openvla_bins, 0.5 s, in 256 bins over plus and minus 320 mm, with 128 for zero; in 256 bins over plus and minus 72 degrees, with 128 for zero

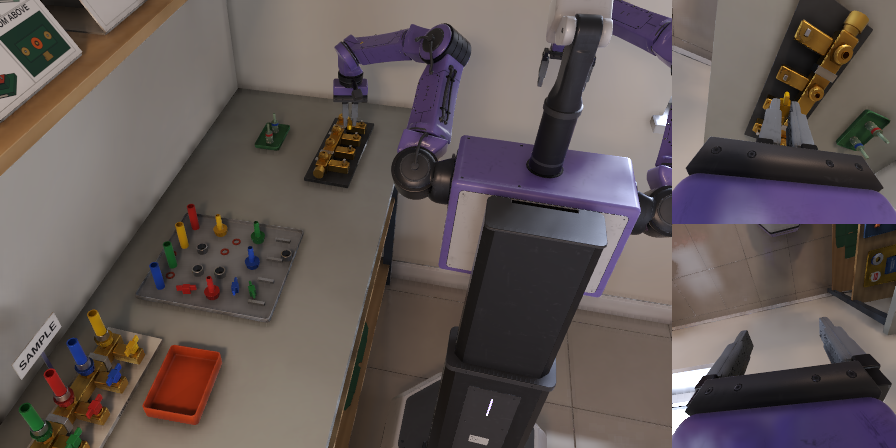R 587 -367 1501, 1 73 68, -97 -17 19, 94. L 40 -301 1676, 0 74 67, -100 0 0, 14. Base. Camera 1046, -1 -73 -68

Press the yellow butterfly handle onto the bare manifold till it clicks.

128 128 128 128 128 128 255 141 109 155 129 144 143 0 128 128 128
